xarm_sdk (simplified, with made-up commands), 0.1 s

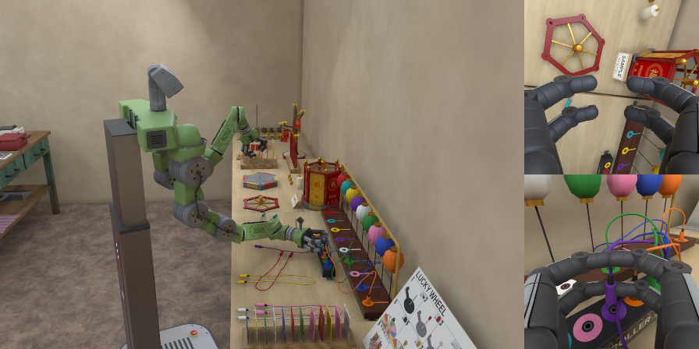R 621 -286 86, 56 -83 2, -83 -56 -3, 0, tips 18 -6 130, 18 4 130, -18 9 128, -18 -12 130. L 597 357 298, 49 16 -86, 87 -11 48, 28, tips 18 22 131, 18 -22 131, -18 -22 131, -18 22 131. Base. Camera -333 -1738 1019, 39 85 -34, 91 -42 0
right.set_servo_cartesian([620.5, -286.1, 85.8, -60.8, -88.1, -175.4])
right.set_gripper_position(0)
right.move_thumb(17.8, -6.0, 129.8)
right.move_index(18.4, 3.9, 129.6)
right.move_middle(-18.4, 9.2, 128.0)
right.move_ring(-18.4, -12.1, 130.1)
left.set_servo_cartesian([596.6, 357.0, 298.1, 150.8, -11.0, 88.9])
left.set_gripper_position(189)
left.move_thumb(18.4, 22.0, 130.6)
left.move_index(18.4, -22.1, 130.9)
left.move_middle(-18.4, -22.1, 130.9)
left.move_ring(-18.4, 22.1, 130.9)
base.move(0.0, 0.0, 0.0)

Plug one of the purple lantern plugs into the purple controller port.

right.set_servo_cartesian([620.1, -285.6, 80.1, -60.3, -88.1, -175.9])
right.move_thumb(18.8, 15.7, 110.9)
right.move_index(18.4, -27.0, 100.0)
right.move_middle(-18.4, -21.4, 101.8)
right.move_ring(-18.4, 21.1, 101.0)
left.set_servo_cartesian([596.6, 357.3, 297.9, 150.8, -11.0, 88.9])
left.set_gripper_position(192)
left.move_thumb(18.4, 22.1, 131.1)
left.move_index(18.4, -22.0, 131.0)
left.move_middle(-18.4, -22.0, 131.0)
left.move_ring(-18.4, 21.9, 131.2)
base.move(0.1, 0.1, 0.0)
